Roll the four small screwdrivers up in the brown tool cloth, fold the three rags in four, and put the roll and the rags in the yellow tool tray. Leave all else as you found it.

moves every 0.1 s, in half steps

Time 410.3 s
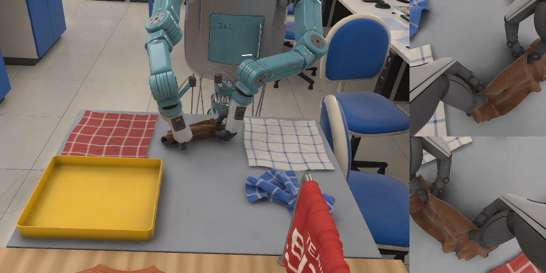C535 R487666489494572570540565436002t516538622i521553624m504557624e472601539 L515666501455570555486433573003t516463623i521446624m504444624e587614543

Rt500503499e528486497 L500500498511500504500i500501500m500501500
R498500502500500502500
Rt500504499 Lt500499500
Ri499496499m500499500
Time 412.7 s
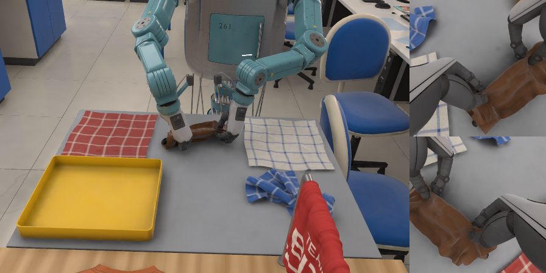C535 R488667486498581559543554428000t515538623i521552625m504553624e459606542 L516667497458577548483441579000t516461624i521447625m504446624e587613542

R502500498491500498500t500494500i500507500m500510501 L500500498491500498500t500508500i500490501m500490501
R501500496487500494500t500485501i500518500m500516501 L501500496487500494500t499516501i500482501m500484501
R501500494484500493500t500483501i500520500m500516500 L501500494484500493500t499516501i500482500m500484500
R501500496484500493500t500488501m500512500 L503500493482500493500
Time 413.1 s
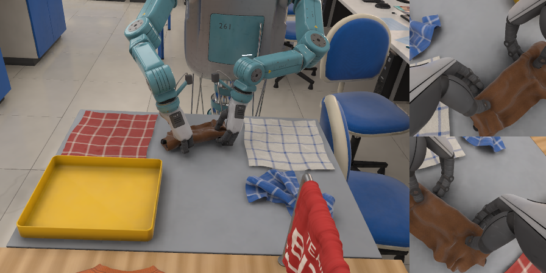C535 R488667485501586551545545423030t515524624i521569625m504569625e453609545 L516667495461583540481450585032t515477625i521430626m504430625e588613542

R503498495482500493500 L503500493482500493500t500505500e509492496
R503498495482500493500 L501500494482500493500
R503498493482500491500 L500498492482500493500
R503500493484500493500 L501498494484500493500
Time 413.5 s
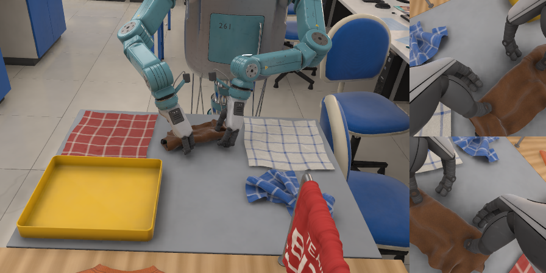C535 R489667483506592539547532418037t515521624i521573625m504573625e446613549 L517667493465589529479463590037t515479625i521427625m504427625e590612542

R503498493487500494500 L501498494487500494500
R503498495489500494500 L501498494489500496500
R501496496489500496500 L503498493489500496500
R501494496489502496500 L501494496489500494500
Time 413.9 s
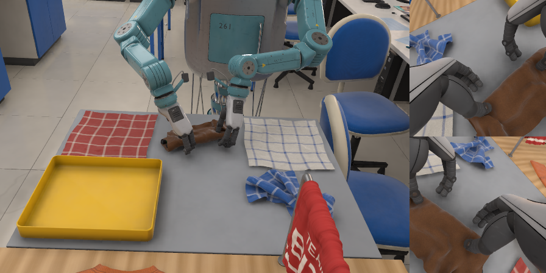C535 R490666482509595531548523415037t515521624i521573625m504574625e443615551 L517667492469593521478471593037t515479625i521427625m504427625e591612542

R502488498486500492500 L500488498487500494500
R498478502482500491500 L498478500480500494500
R497466507478500490500 L499466504478500490500
R498460509478500490500 L497458507478500490500
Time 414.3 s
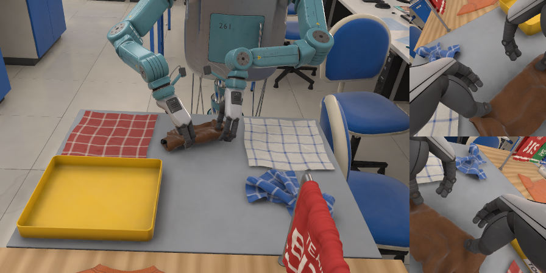C535 R490661482516597517549507413037t515521624i521573625m504574625e436616556 L517661492475596507476486596037t515479625i521427625m504427625e591610541

R496460511480500492500 L498458509480500492500
R497462515482500493500 L496462511482500493500
R496466519485500495500 L495466515485500495500
R494472520489500496500e468492523 L495470517489500496500e499484494
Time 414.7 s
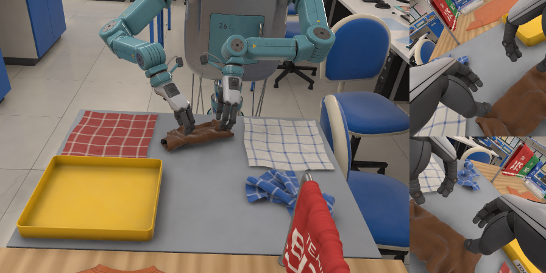C535 R489653485520598504549494413037t515521624i521573625m504574625e428617562 L516653494479598495476500597037t515479625i521427625m504427625e592608540

R495478517493500495500 L497476517493500495500
R497484515495500497500 L497484515495500497500
R496490511498500498500 L496488511
R497494507 L497494507498500498500
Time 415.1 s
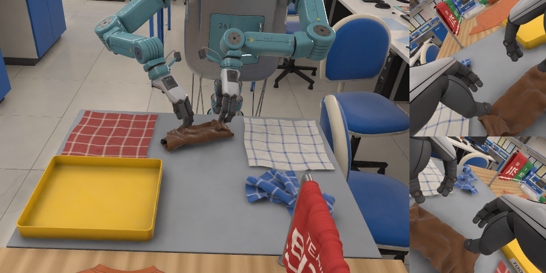C535 R488650487522598501549490413037t515521624i521573625m504574625e424615565 L516650496481598492476504597037t515479625i521427625m504427625e591605539

L498498502
R500500500500500500500 L500500500
hold
hold
R504500501500502500500 L510500500
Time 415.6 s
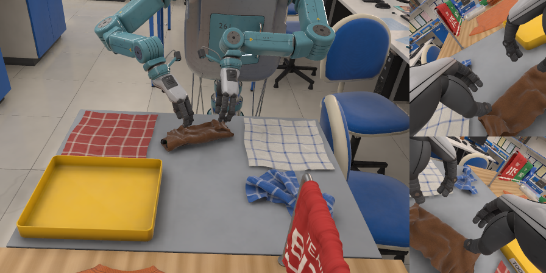C535 R488649487522598501548490413037t515521624i521573625m504574625e424615565 L516650497481598491476504597037t515479625i521427625m504427625e591605539

R513500502500506502500 L524500499502502500500
R525500501501508504500 L540500498502506498500
R535500501501512504500 L555502498501506496500
R542502504503514506500 L567502497501506496500e564492504
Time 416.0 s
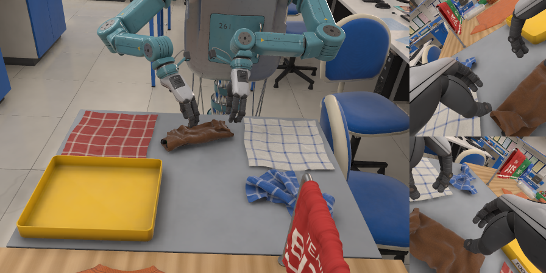C535 R494650488520598500542492410037t515521624i521573625m504574625e426616564 L526650496483598493479504598037t515479625i521427625m504427625e599605540

R546504505503514506500 L575504496503508495500e573488506
R550504505501516506500 L577504497503508495500e574490512
R552506506501516506500 L577506497501508494500e572494517
R554506508502516508500 L577506497501508494500e569492519
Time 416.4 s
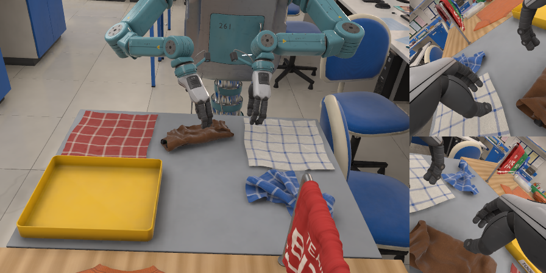C535 R504651489515599500532495405037t515521624i521573625m504574625e433619559 L542651496486599494486504599037t515479625i521427625m504427625e615603542

R554508508502516508500 L577506497503508493500
R556508507501516506500 L579506497503508493500
R556508507501516506500 L577508497501506494500
R559508509499516506500 L575510498501506496500
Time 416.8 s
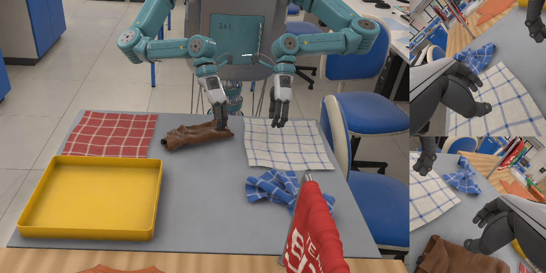C535 R516652491511599499520497402037t515521624i521573625m504574625e444621555 L559652496491599496491503600037t515479625i521427625m504427625e629602548

R559510509499514506500 L575510498501508494500e557486532
R561514511499514506500 L575514500501508494500e553486533
R563518510499514506500 L575518498501506494500e550490535
R565524512500514508500 L575524498501506494500
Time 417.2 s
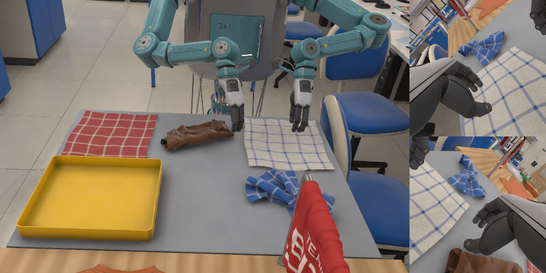C535 R527655493506600498511497401037t515521624i521573625m504574625e458624551 L573655496494600497496503600037t515479625i521427625m504427625e640600555

R566526514500514508500 L573526498501506494500
R568528515499514506500 L573530500501506494500
R570532515501514506500e577502497 L573530500501506494500
R553530512501510504500 L555530500501504494500
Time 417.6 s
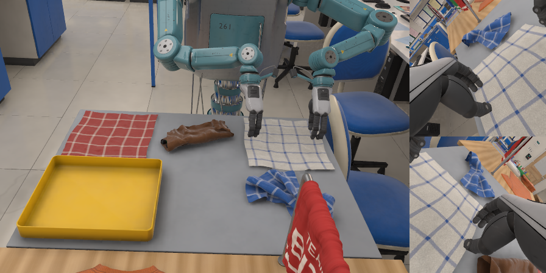C535 R544662496500600498500498400037t515521624i521573625m504574625e474625550 L591662496499600498501502600037t515479625i521427625m504427625e649599564

R523524506 L524524499
R502522502 L502520500
R498522498 L498520500
R500520500 L500522500
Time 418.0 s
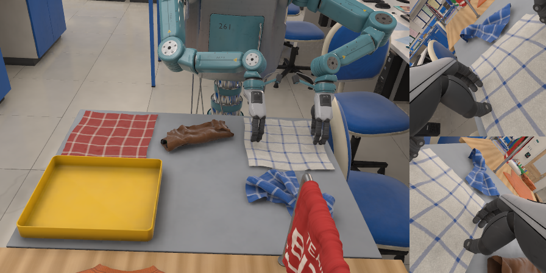C535 R545667496500600498499498400037t515521624i521573625m504574625e478626551 L592667496500600498501502600037t515479625i521427625m504427625e649601565

R500518500 L500520498
R500516500 L498516500
R498514500 L500514500
R500510500 L500510500
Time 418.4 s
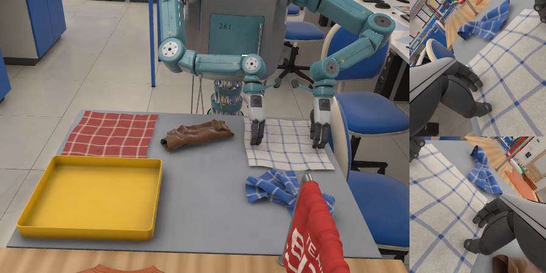C535 R545670497500600498499498400037t515521624i521573625m504574625e478628552 L592670495500600498501502600037t515479625i521427625m504427625e649603565

R500508498 L500506500
R500506500 L500504500
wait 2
Ri500501500 Lt501498500i500501500
Rt500505500i500496500m500496500 Lt501493500i500505500m500505500
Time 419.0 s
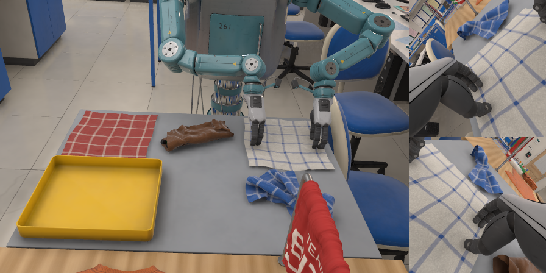C535 R545670497500600498499498400038t515521624i521573625m504574625e478628553 L592670495500600498501502600037t515479624i521427625m504427625e648603565

hold
Rm500496500 Lt500494500i500505500m500505500
Rt500504500i500496500m500496500 Lt500495500i500505500m500505500
Rm500496500 Lt500495500i500505500m500505500
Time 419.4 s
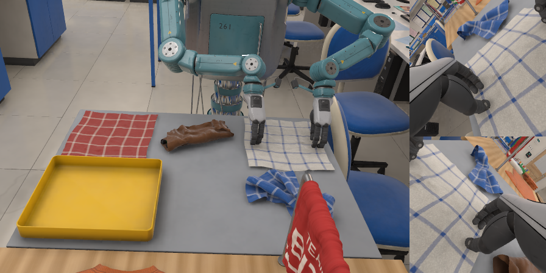C535 R545670497500600498499498400030t515524624i521569625m504569625e478628553 L592670496500600498501502600025t515473625i521433625m504433625e648603565

Rt500503500i500496500m500496500 Lt500495500i500505500m500505500
Rt500504500i500496500m500496500 Lt500495500i500505500m500505500
Ri500496500m500496500 Lt500495500i500505500m500505500
Rt501504500i500496500m500496500 Lt500495500i500506500m500505500
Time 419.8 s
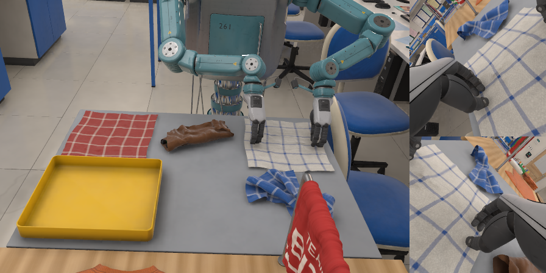C535 R545670497501600498499498400021t515527624i521563625m504563625e478628553 L592670496500600498501502600012t515467625i521440626m504440625e648603565

Rt501504500i500496500m500496500 Lt500495500i500506500m500505500
Rt500504500i500496500m500496500 Lt500494500i500506500m500505500
Rt500504500i500496500m500496500 Lt500494500i500506500m500505500
Rt500504500i500496500m500496500 Lt500494499i500506499m500505500
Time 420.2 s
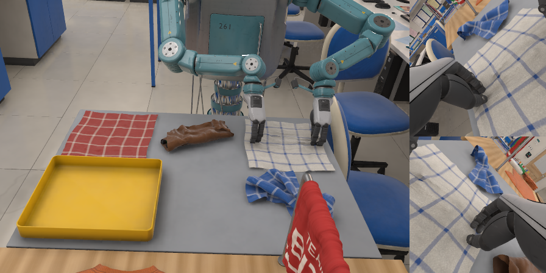C535 R545670497500600498499498400012t515531624i521559625m504558625e478628553 L592670495500600498501502600001t515462625i521446626m504446625e648603565

Rt500504500i500496500m500496500 Lt500492499i500507498m500505500
Rt500504500i500496500m500496500 Lm500505500
Rt500504500i500495500m500496500 Lt500496499i499503499m500501499
Rt500504500i500495500m500496500 Lt501490496i499507498m500503498
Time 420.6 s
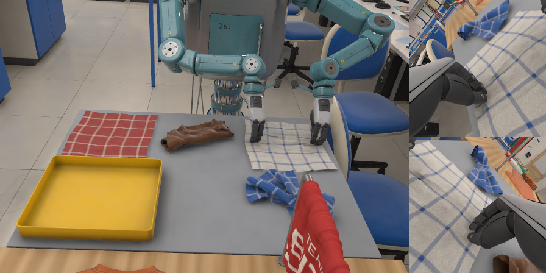C535 R545670497501600498499498400003t515536624i521554625m504554625e478628553 L592670495500600498501502600000t515460626i522451625m504449626e648603565

Rt500504500i500495500m500495500 Lt502484494i499510496m500505497
Rt500504500i500495499m500495500 Lt502482493i499511495m501507497
Rt500505500i500496499m500495500
Rt500505500
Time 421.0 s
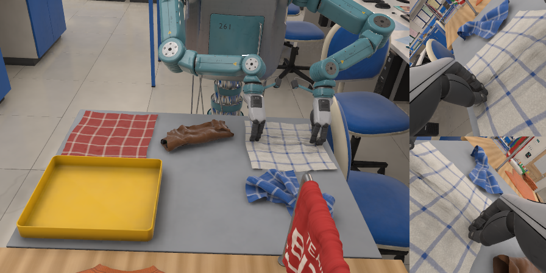C535 R545670497501600498499498400000t515539625i522549625m504548626e478628553 L592670495500600498501502600000t515459625i523453625m504449626e648603565

Rt500506500 Li497509496
Rt500507499
Rt500507499
Rt501509497i499493498m500497499
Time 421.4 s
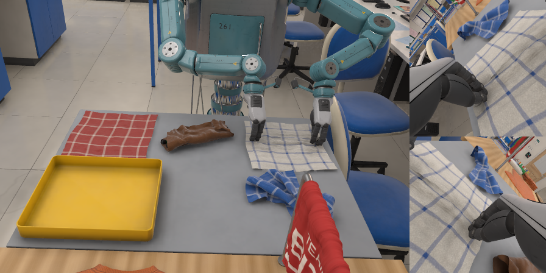C535 R545670497501600498499498400000t515541626i522549625m504547626e478628552 L592670495500600498501502600000t515459625i522452625m505449626e649603565

Rt502514494i498490496m500495497
Rt502518492i498488494m500494496
Ri498488495
hold
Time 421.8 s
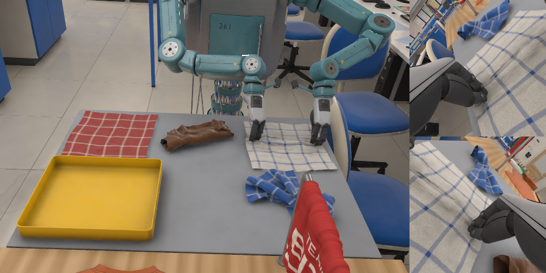C535 R545670497500600498499498400000t514543624i523548625m503546625e478628553 L592670495500600498501502600000t515459625i522452625m505449626e649603565

Rt503516494
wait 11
R498500498 L500500500
R498496498 L500494500m500506497e502490498
R500488498 L502488500
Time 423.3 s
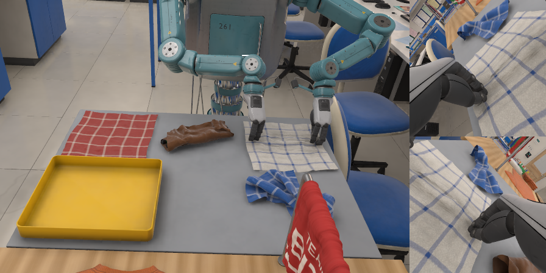C535 R545670496500600498499498400000t513543624i522547625m503546625e478628552 L592670495500600498501502600000t515459625i522452625m505449626e649602564

R500482500 L500482498
R500480500 L500480498
R500482498 L500480498
R500484500t502500500i499503501m501504501 L500484500
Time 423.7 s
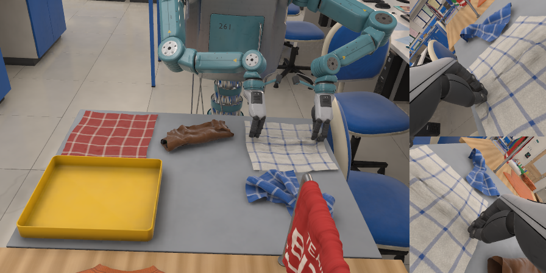C535 R545666496500600498499498400000t513543624i522547625m503546625e478626552 L592666495500600498501502600000t515459625i522452625m504449626e649600564

R500486500 L500486500
R500490500 L500490500
R500494500t502504499i500498499m500500499 L500494500
Rt501503499i500498499m500500499
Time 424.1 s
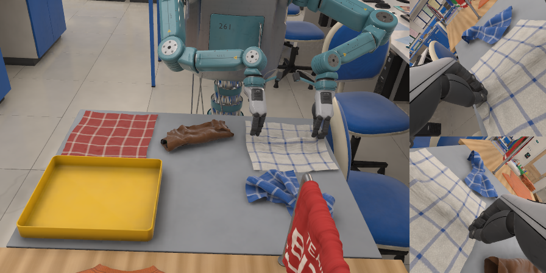C535 R545664496500600498499498400000t514542625i521550626m504550625e478626551 L592664495500600498501502600000t515459625i522452625m504449626e650600565

Rt501504499
hold
Rt502504499i499497499
Rt501504499i500498499
Rt501503499
hold
Rm500499500
R502500498t501498500i500502501m500503501 L502500498t501489495i499504498m500501498
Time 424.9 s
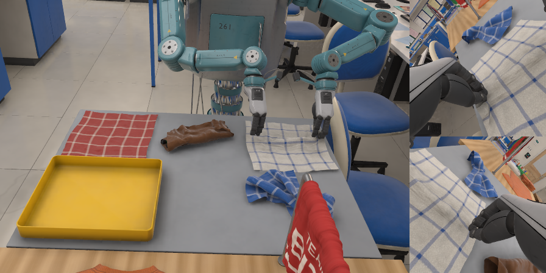C535 R545664496500600498499498400000t514543624i522551625m504550625e478626551 L592664495500600498501502600000t515459625i522452625m504449626e650600565

R501500496t501485501i501515502m500510501 Lt501507500i500489502m500487501
R502500491t501472501i501523502m499522501 L503500495t501522500i500474501m500474500
R504500489t500473500i499525499m500524500 L503500493t501526501i501473501m500478500
R504500489t500483499m501516499 L504500491t500522500i499480499m500484499
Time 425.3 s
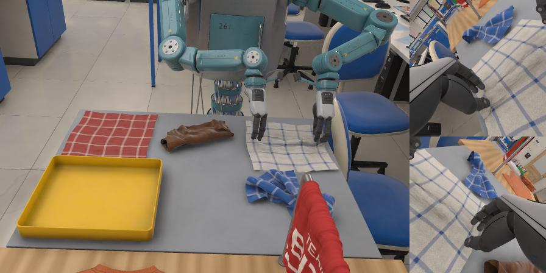C535 R545664495500600498499498400037t515520625i523572627m503570626e479625551 L593664494500600498501502600031t516475625i523430626m504428626e649599564

R504502489502500500500t500494499m501510499 L505502493502500500500i498489499m500492500
R504502491 L503502495
R502502491 L501504496m500498500
R501504494 L501504496
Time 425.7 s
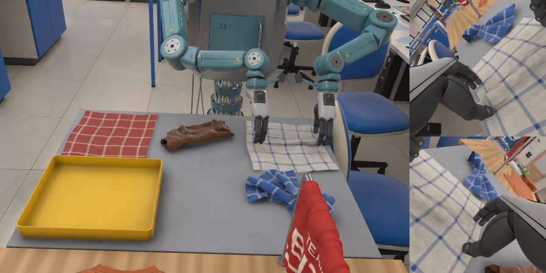C535 R546664493500600499499499400051t515514624i521580626m504580625e480624550 L594664493500600499501501600052t515487624i521420625m504420625e649599564

L502504498
R502506500 L500504498
R502508500 L500506500
R500510500 L500510500
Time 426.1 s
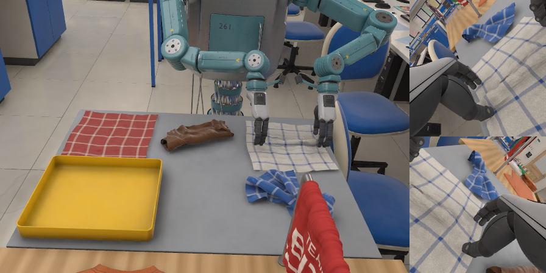C535 R546665492500600499499499400052t515514624i521580626m504580625e481624550 L594665493500600499501501600052t515487624i521419625m504420625e649600564

R500510500 L500512500
R500512500e499494496 L500512500
R500512500e497490494 L500512500
R498510500e497492494 L500512500
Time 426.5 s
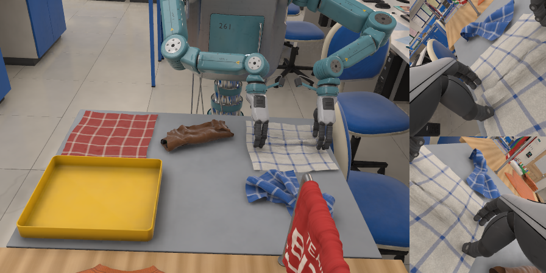C535 R546668492500600499499499400052t515514624i521580626m504580625e480624550 L594668492500600499501501600052t515487624i521419625m504420625e648601564

R500510500e497494494 L500512500
R500510498e499496496 L500510500
R500510498 L500508500
R498508500 L500508500
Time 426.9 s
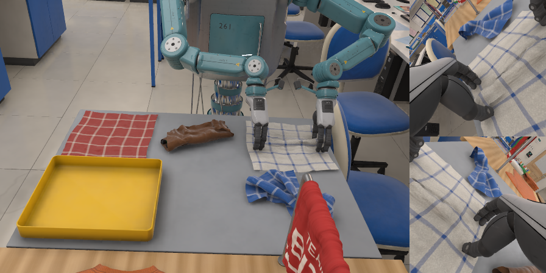C535 R546670492500600499499499400052t515514624i521580626m504580625e480623550 L594670492500600499501501600052t515487624i521419625m504420625e648602564

R500506502 L500508500
R500506500
L500504500
Rt501499500
Lt500499500
hold
Rm500501500
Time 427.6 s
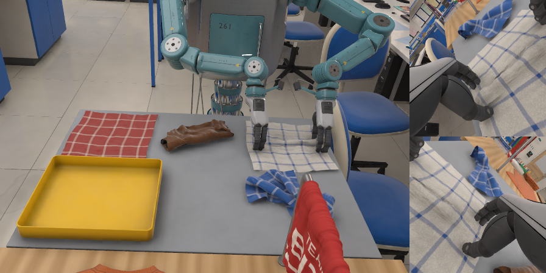C535 R546670492501600499499499400052t515514624i521580626m504580625e480623550 L594671492500600499501501600052t515487624i521419625m504420625e648602564

Rt501501500i500499499m500499500 Lt500498500i500501500m500501500
R500506498t501505500i500495499m500495500 L502504500t500495500i500505500m500505500
R499506496i500495500 L501504496
R499506494i500496500m500495500 L501504494t500495500i500505500m500505500
R499506494t500504500i500496500m500495500 L501504494t500495500i500505500m500505500
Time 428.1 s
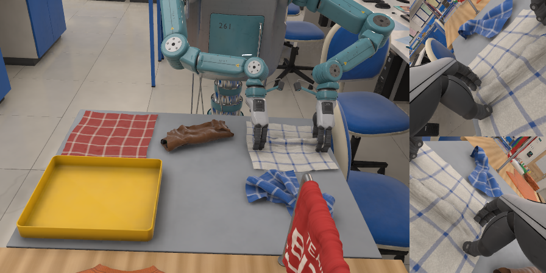C535 R546670491501600499499499400044t515516624i521575625m504575625e480623550 L594671492500600499501501600043t515483624i521425625m504425625e647602563

R499506494t500504500i500496500 L501504494i500505500m500505500
R498506492t500504500i500496500m500496500e501490494 L499504494t500496500i500505500m500505500
R498506492t500504500i500496500m500496500e500486490 L499504494t500495500i500505500m500505500
R498506492t500505500i500496500m500496500e500488492 L500504492t500495500i500505500m500505500
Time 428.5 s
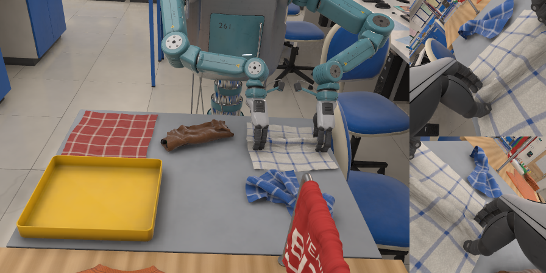C535 R546670490501600499499499400036t515519624i521570625m504569625e480621549 L594671491500600499501501600033t515479625i521431626m504432625e647602563

R499506494i500496500m500496500e501494496 L500504492t500495500i500505500m500505500
R499506494t500505500i500496500m500496500 L501504494t500495500i500506500m500505500
R498506492t500505500i500496500m500496500 L501504494t500495500i500505500m500505500
R498506492t500505500i500496500m500496500e503492493 L501504494t500494500i500506500m500505500
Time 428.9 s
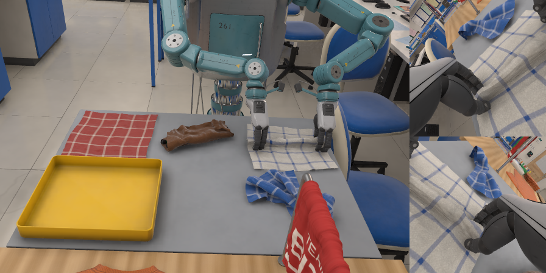C535 R546670489501600499499499400027t515522624i521565625m504564625e481620548 L594670489500600499501501600022t515475625i521438626m504438625e646602562

R498506492t500505500i500496500m500496500e500488492 L501504494t500494500i500506500m500505500
R498506492t500505500i500496500m500496500e501488494 L501504494t500494500i500506500m500505500
R499506494t500505500i500496500m500496500e503490493 L501504494t500494500i500506500m500505500
R499506494t500505500i500496500m500496500e503490493 L499504494t500494500i500506500m500505500
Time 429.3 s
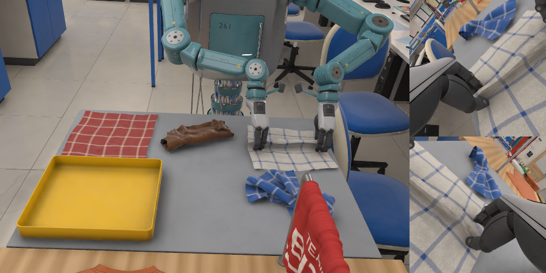C535 R546670488501600499499499400018t515527624i521560625m504559625e481617546 L594670488500600499501501600008t515468625i521445626m504444625e646602562

R499506494t500506500i500496500m500496500e503490493 L498504492t500494499i500507499m500505500
R498506492t500506500i500496500m500496500e503490493 L500504492t500494500i500507499m500505500
R498506492t500506500i500496500m500496500e503490495 L501504494t500494500i500505499m500505500
R499506494t500506500i500495500m500495500e503490495 L501504494t500494500m500505500
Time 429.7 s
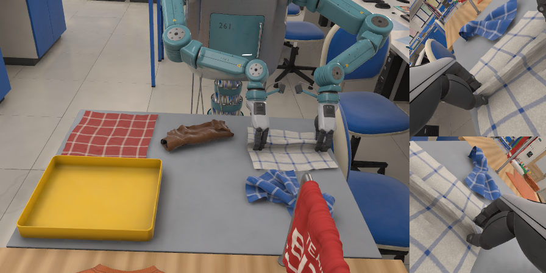C535 R546670486501600499499499400007t515533625i521555625m504554625e481614545 L594670487500600499501501600000t515464625i521449626m504450626e645602561

R499506494t500506500i500495500m500495500e503490495 Li500502499m500502500
Rt500506500i500495500m500495500e501490494 L501506496t501489496i500507497m500503498
R500506498t500506500i500495499m500495500 Lt502482494i499511496m500505497
Rt500504499i500498499m500499499 Lt502478492i498512495m500506497
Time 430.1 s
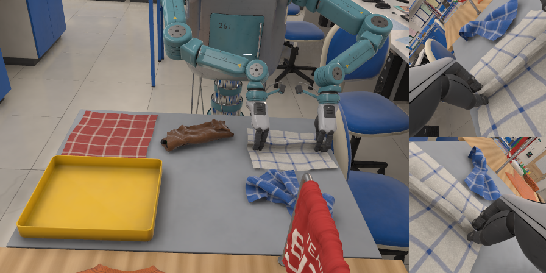C535 R546670486501600498499499400000t515536625i522552626m504550626e481612544 L594670486500600499501501600000t515464626i522452625m504451625e645602560

R500508498t501511496i499493497m500496498
Rt502518494i498489496m500494497
Rt502520493i498486495m500492497
hold
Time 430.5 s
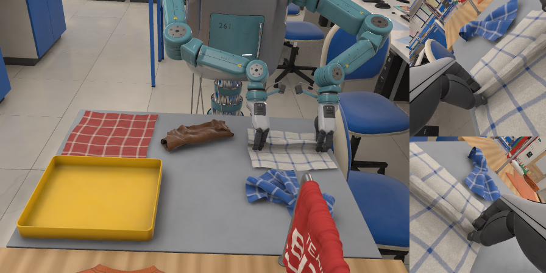C535 R546670486501600498499498400000t515536625i521551626m503549626e481612544 L593670486500600499501501600000t513463625i518450625m503452625e645603560

hold
hold
hold
R498498500 L504496497
R498488498 L504484497
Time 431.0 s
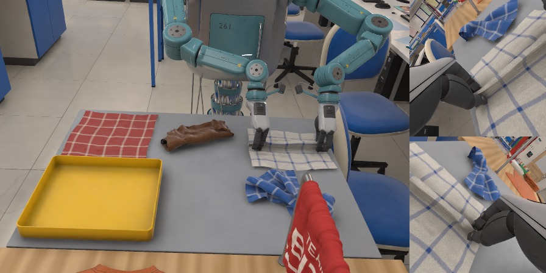C535 R546670486501600499499499400000t515537625i521550626m503548626e481612544 L594670486500600499501501600000t513463625i518450625m503452625e645602560

R499472496 L501470496
R497462496 L499462496
R497456496 L499456496e506474497
R497452494 L501452494
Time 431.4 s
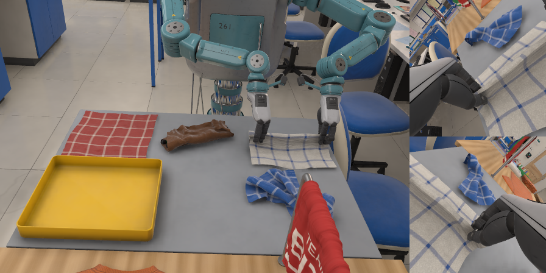C535 R546661485501600498499498400000t515537625i521550626m503548626e480609542 L594661485500600499501501600000t513463625i518450625m503452625e646599560

R495452495 L498450492
R495450495 L498450492
R495450495 L498450492
R497452494e498470490 L498452492
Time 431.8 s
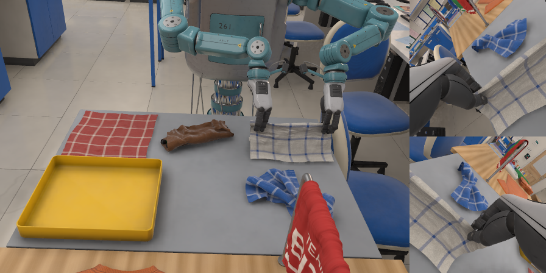C535 R545651484501600499499499400000t515537625i521550626m503548626e478604541 L593651483500600499501501600000t513463625i518450625m503452625e646594559

R497456493 L498456492
R495458493 L498458492
R495464493 L498464492
R497472494 L499472494
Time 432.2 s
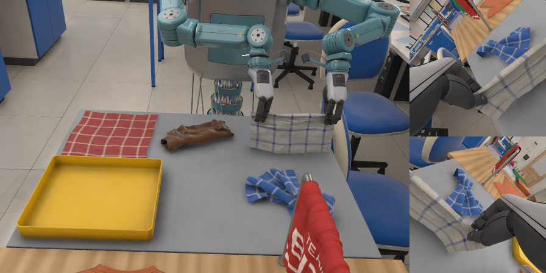C535 R544642482501600499499499400000t515537625i521550626m503548626e478599539 L592642482500600499501501600000t514463625i518450625m503452625e646591558

R497480494 L499480494
R497486496 L499486496
hold
L502498500
